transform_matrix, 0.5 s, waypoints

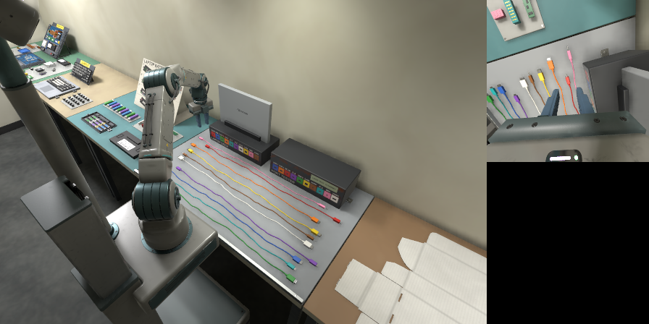R 582 370 142, -1 -1 -100, 98 -21 0, 33. Base. Camera -180 -532 890, 58 49 -66, 64 -77 -1
matrix: 0.206 0.978 -0.007 0.582 0.978 -0.206 -0.012 0.370 -0.013 -0.004 -1.000 0.142; gripper: 0.033
base: 0.000 0.000 0.000

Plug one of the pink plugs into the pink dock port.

matrix: 0.019 1.000 -0.005 0.609 1.000 -0.019 -0.009 0.430 -0.009 -0.005 -1.000 0.068
